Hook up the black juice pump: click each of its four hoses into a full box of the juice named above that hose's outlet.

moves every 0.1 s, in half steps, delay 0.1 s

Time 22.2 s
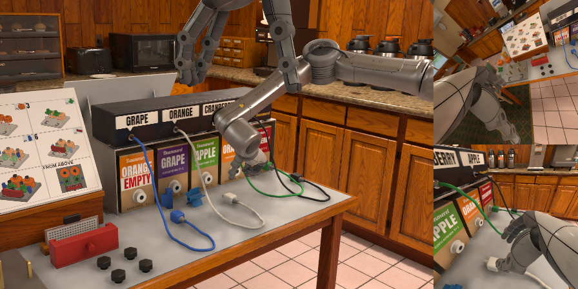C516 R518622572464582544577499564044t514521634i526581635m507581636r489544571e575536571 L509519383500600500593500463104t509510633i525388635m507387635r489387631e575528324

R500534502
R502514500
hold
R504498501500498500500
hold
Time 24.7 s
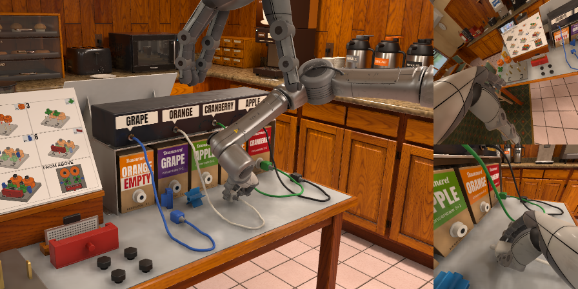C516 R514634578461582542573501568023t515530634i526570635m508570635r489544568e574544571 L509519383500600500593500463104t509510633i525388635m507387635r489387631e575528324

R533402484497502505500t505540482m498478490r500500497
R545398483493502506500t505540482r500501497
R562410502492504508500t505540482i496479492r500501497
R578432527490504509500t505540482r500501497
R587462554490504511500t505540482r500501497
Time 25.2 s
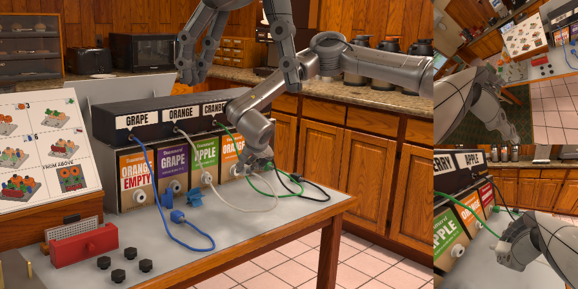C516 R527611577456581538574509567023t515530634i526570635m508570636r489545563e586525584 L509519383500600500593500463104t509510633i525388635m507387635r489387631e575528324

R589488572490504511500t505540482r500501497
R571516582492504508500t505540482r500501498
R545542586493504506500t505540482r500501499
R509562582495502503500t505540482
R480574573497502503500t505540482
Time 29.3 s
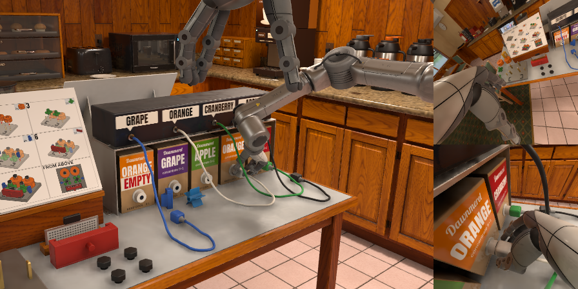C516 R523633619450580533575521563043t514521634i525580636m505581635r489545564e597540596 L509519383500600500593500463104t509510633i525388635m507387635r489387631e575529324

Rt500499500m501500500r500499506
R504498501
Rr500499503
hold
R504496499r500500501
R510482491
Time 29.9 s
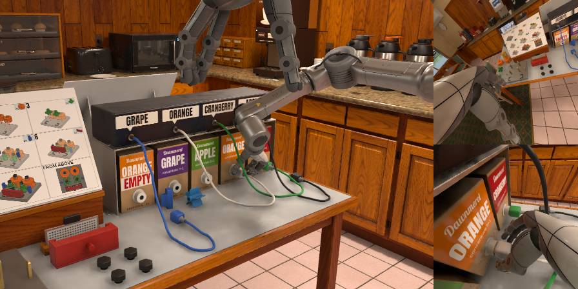C516 R523633619450580533575521563044t514520634i525581636m506581635r489543571e597540596 L509519383500600500593500463104t509510633i525388635m507387635r489387631e575528324

R518464481
R530446470
R540436460
R552432449501500498500
R561436445503498495500
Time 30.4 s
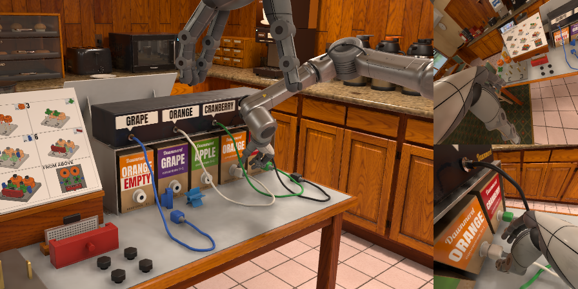C516 R529623613450580533575521563044t514520634i525581636m506581635r489544571e602531599 L509519383500600500593500463104t509510633i525388635m507387635r489387631e575528324

R570442449504498493500
R577448459504500493500
R587458486506500492500
R595470512506498492500
R596484539506498490500e567476523
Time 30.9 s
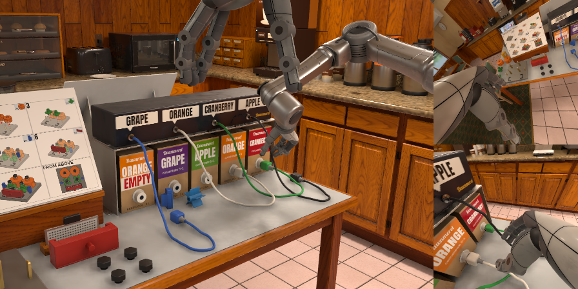C516 R549608603453581536574514566044t514520634i525581636m506581635r489544571e615518604 L509519383500600500593500463104t509510633i525388635m507387635r489387631e575528324

R591494555506500490500
R586502562506500492500
R583512563506500492500
R575534558506498492500
R561554549504498493500
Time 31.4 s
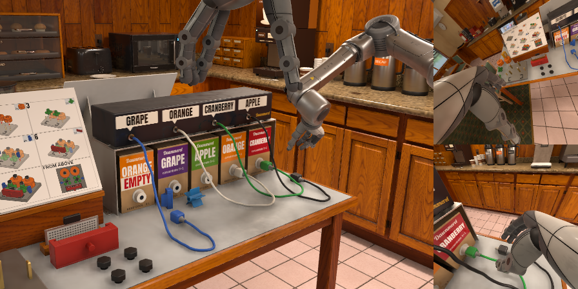C516 R572609617458582540574505567044t514520634i525581636m506581635r489544571e634517610 L509519383500600500593500463104t509510633i525388635m507387635r489387631e575528324

R536572533505500495500
R516576517503500497500e467538502
R504564507501500498500
R503540503501500498500
R504518501
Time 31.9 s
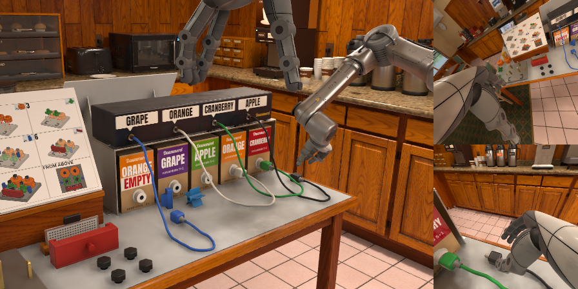C516 R578626624461582542573501568044t514520634i525581636m506581635r489544571e630525611 L509519384500600500593500463104t509510633i525388635m507387635r489387631e575528324

R504504499
hold
hold
hold
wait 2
R500498502
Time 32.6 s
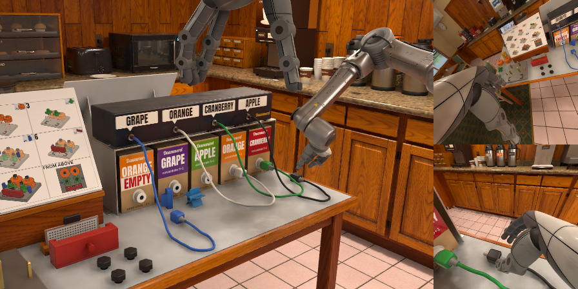C516 R578627623461582542573500568044t514520634i525581636m506581635r489544571e629526611 L509519383500600500593500463104t509510633i525388635m507387635r489387631e575528324

hold
R500500500
hold
hold
R499506504
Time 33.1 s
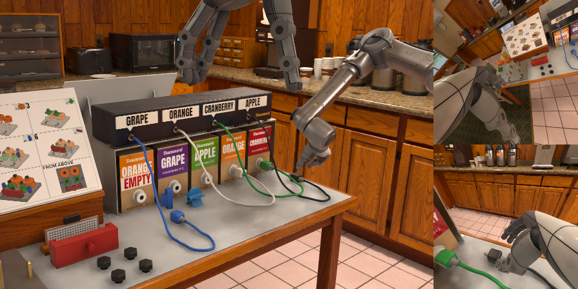C516 R578627624461582542573500568044t514520634i525581636m506581635r489544571e629526611 L509519383500600500593500463104t509510633i525388635m507387635r489387631e575528324

R493516512500504500500
R488526517500506500500
R484532520500506500500
R488534517
R491532512
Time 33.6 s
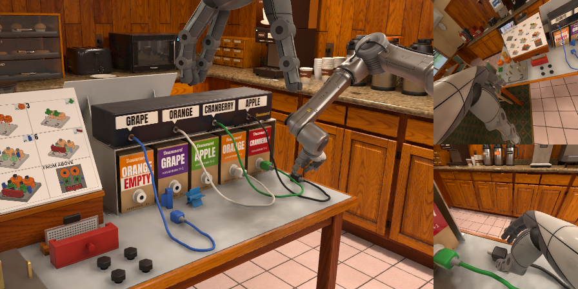C516 R574634628463582543576500565044t514520634i525581636m506581635r489544571e624531610 L509519383500600500593500463104t509510633i525388635m507387635r489387631e575528324

R496528507t501503500i501496500m500496500
R497526505t501504500i501495500m500495500
R500518502t501504500i500495500m500495500
R502508500t501504500i500495500m500495500
Ri500495500m500495500
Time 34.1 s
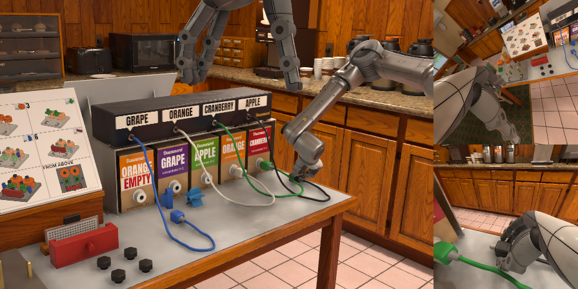C516 R573640629463582543576500565034t514524634i526575636m506575635r489544571e622535610 L509519383500600500593500463104t509510633i525388635m507387635r489387631e575528324

Rt500503500i500495500m500495500
Rt500503501i500494500m500495500
Rt501504501i500494500m500495500
Rt500503499i500498499m500498499
Rt502520494i498491497m500491496r500500498
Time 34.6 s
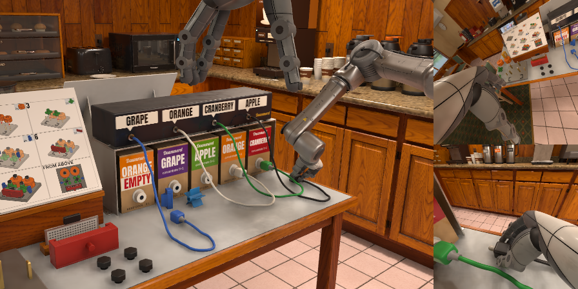C516 R573640629463582543576500565027t514526635i526569636m507570636r489544571e622535610 L509519383500600500593500463104t509510633i525388635m507387635r489387631e575528324

Rt504535487i497484494m499485493r500500497
R504484499t505541483i497480493m499481491r500500497
R507464494t504539483i497480492r500500497
R509438486500500502500t505540483i497478492m500479491r500500497
R509420477499502502500t504539483r500500497e525448500
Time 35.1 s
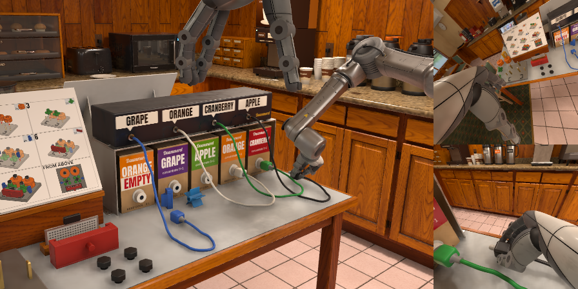C516 R574633627462582543576500565023t515529634i525569635m507569635r489544567e625531610 L509519384500600500593500463104t509510633i525388635m507387635r489387631e575528324

R506408464497502505500t504539483m499479490r500501497
R499408453495500505500t504540483r500501497
R484418442494500508500t505540483r500501497
R464432435494500508500t505540483r500501497
R444456429495500505500t505540483
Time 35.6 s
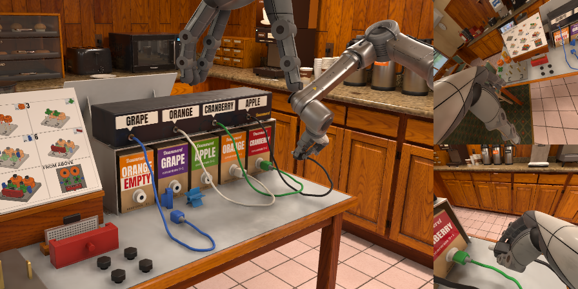C516 R571612615458581540576508565023t515529634i526568635m508569636r489545562e630519609 L510519383500600500593500463104t509510633i525388635m507387635r489387631e575528324

R430478428495502503500t505540483r500501498e421494471
R419490429497502503500t505540483r500501499
R418496431497500505500t505540483
R420498431497498505500t505540483
R422498432495500505500t505540483
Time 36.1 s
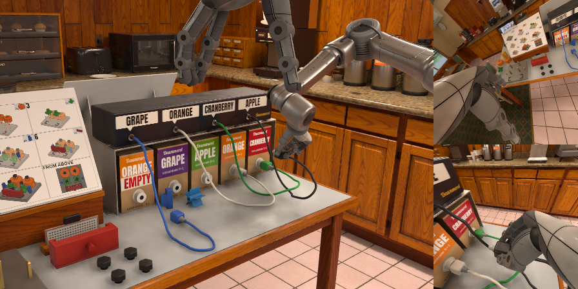C516 R551609596456581538576512564023t515529634i526568635m508569636r489546560e609520601 L509519383500600500593500463104t509510633i525388635m507387635r489387631e575528324

R422498432495500505500t505540483i496479492
R420500432t505540483
R417506437497498505500t505540483
R415512444495500505500t505540483
R417530470496500507500t505540483
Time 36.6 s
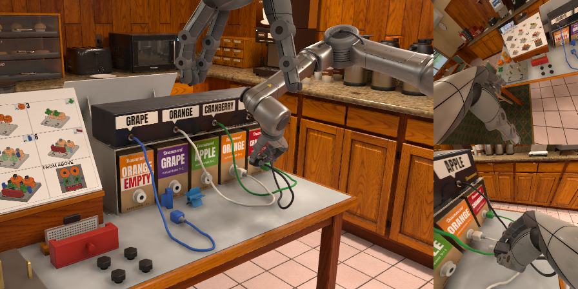C516 R529610579453581536576516563023t515529634i526568635m508569636r489546560e590525588 L509519383500600500593500463104t509510633i525388635m507387635r489387631e575528324

R421550498t505540483
R434568524497498505500t505540483
R444572542497498505500t505540483
R454564550497498505500t505540483
R462552548t505540483
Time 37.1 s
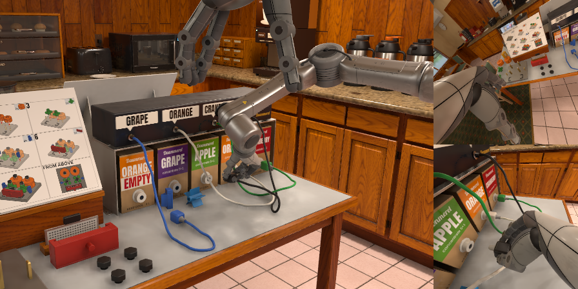C516 R511626584451581534575519563023t515529634i526568635m508569635r489546560e581539581 L509519383500600500593500463104t509510633i525388635m507387635r489387631e575528324

R470536540499500504500t505540483
R477522534t505540483
R489510523t505540483
R498502511t505540483
Rt505540483
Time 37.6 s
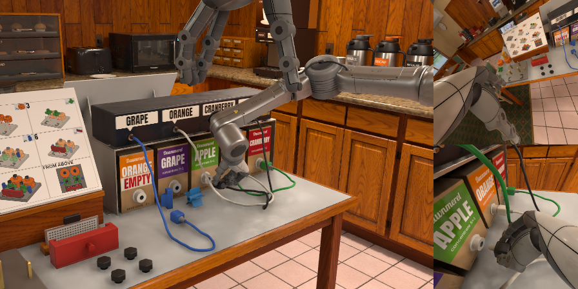C516 R505632590450580533575521563023t515529634i526568635m508569635r489546560e580545579 L509519383500600500593500463104t509510633i525388635m507387635r489387631e575528324

Rt505540483
Rt505540483
Rt505540483
Rt505540482
Rt505540482
Rt505540483
Rt505540483
Rt505540483
Rt505542482i496476492m498477490
Rt505542482
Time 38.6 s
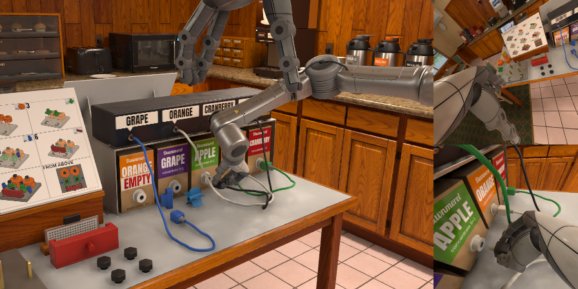C516 R506632591450580533575521563023t515529634i526568636m507569635r489546560e580545579 L509519383500600500593500463104t509510633i525388635m507387635r489387631e575528324

Rt505542482i496476491
R498500509t505543481
R492500520t505543481
R487500524t505543481i498476490
R489500521t506544481i498475490m499476489
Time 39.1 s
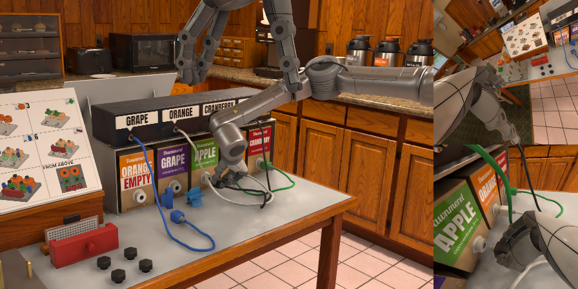C516 R504632593450580533575521563023t515529634i524568636m507568636r489546560e580545579 L509519383500600500593500463104t509510633i525388635m507387635r489387631e575528324

R490500517t506544481
R491498514t506544481
R492496510t506545480i494476490
Rt506545480
R497498503t506545480
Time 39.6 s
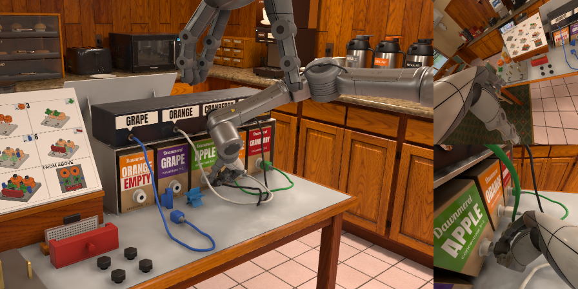C516 R502633596450580533575521562023t515529634i526567636m512568636r489546560e579547578 L509519383500600500593500463104t509510633i525388635m507387635r489387631e575528324

Rt506545480
Rt506545480i496475490
R497498503t506545480
R492498510t506545480
R484498518t506545480
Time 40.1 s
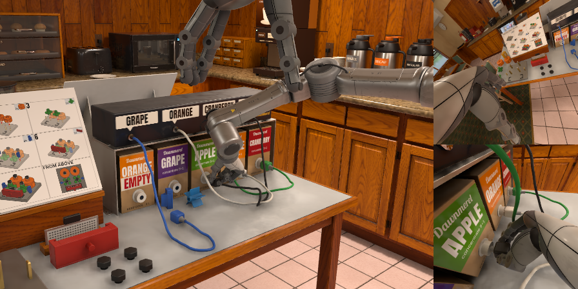C516 R502633597450580533575521563023t515528634i528567636m512568636r489546560e579547578 L509519383500600500593500463104t509510633i525388635m507387635r489387631e575528324

R479498523t506545480
R474496529t506545480
R478498528t506545480
Rt506545480
R481500525t506545480
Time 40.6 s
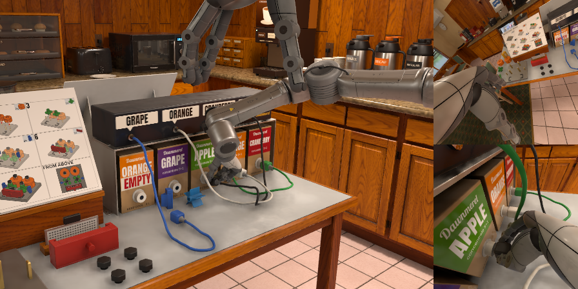C516 R500632598451581533575520562023t515528634i527567636m511568636r489546560e578549577 L510519382500600500593500463104t509510633i525388635m507387635r489387631e575528324

Rt506545480
Rt506546480
R490496517t505544482i495477491m494478490
R497498507t504533489i496487495m495486494r500499503
R503498497t500510498i499503499m498501498r500497507
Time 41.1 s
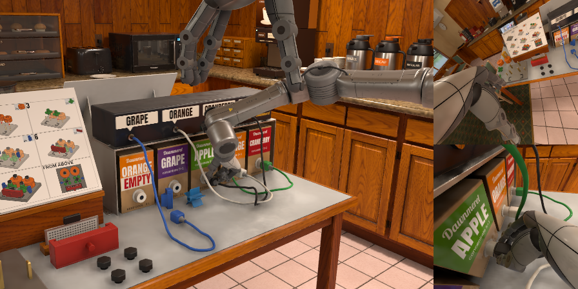C516 R499633599450580533575521563023t515527635i527566636m506567636r489546561e578549577 L509519383500600500593500463104t509510633i525388635m507387635r489387631e575528324

R505498495t499495499i499513499m501513499r500499508
R505498497t499493499i500514499m500514499r500499506
Rt499492500i499513500m499513500r500499505
Ri499505500m500505500
Rt500499500i499500500m500500501
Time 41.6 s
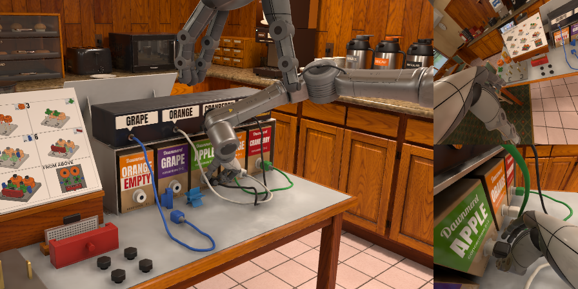C516 R500633598450580533575521563046t514520634i526582635m507583635r489543571e579548578 L509519383500600500593500463104t509510633i525388635m507387635r489387631e575529324

Rt500501500i500498500
hold
Rm500499500
R504496501
R511482493
R519464483t500498500i500502500m500502500
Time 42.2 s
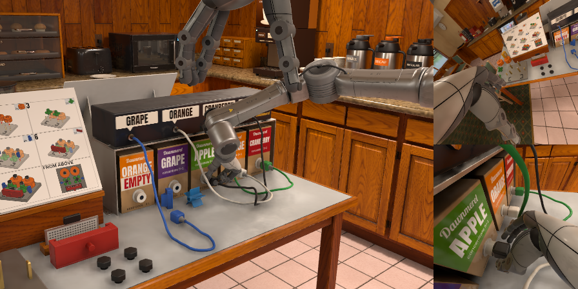C516 R500632598450580533575521563043t514521634i525581635m507581636r489543571e579546578 L509519383500600500593500463104t509510633i525388635m507387635r489387631e575528324

R527444465501500498500t499495500i500505500m500505500
R533432449503502495500t499492500i500509500m500508500
R539432429508504490500t498490500i500511500m500510500
R539438415510508483500t498489500i500511500m500511500e474458461
R537446411512508481500t498490500i500510500m500510500
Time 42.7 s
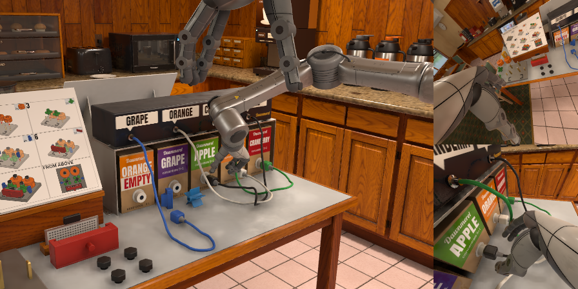C516 R508618585454580537577515562062t512512634i526591635m507590636r489543571e579534577 L509519383500600500593500463104t509510633i525388635m507387635r489387631e575528324

R532452418512508483500i500506500
R526464436509508486500
R520474456505506488500e479486462
R513484476e486490475
R506494492501502498500e492496485
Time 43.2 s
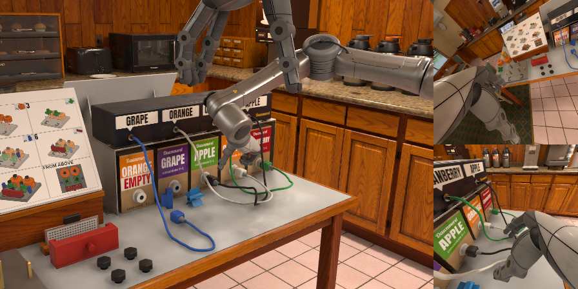C516 R514608570465582546581501559078t511504634i526598635m507598636r489543571e574529569 L509519383500600500593500463104t509510633i525388635m507387635r489387631e575528324

hold
hold
hold
B507504506
B519510517
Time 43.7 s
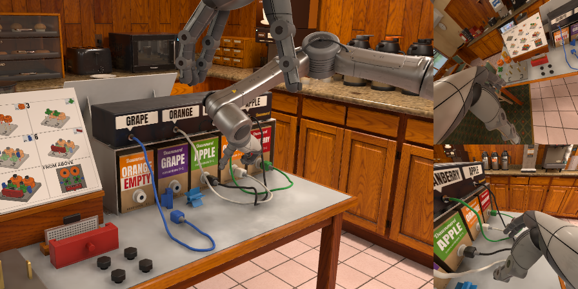C516 R515608568467582546581500558079t511503634i526598635m507598636r489543571e572528567 L509519383500600500593500463104t509510633i525388635m507387635r489387631e574528324

B530517527
B535520531
B532518529
B522512520
R515490505
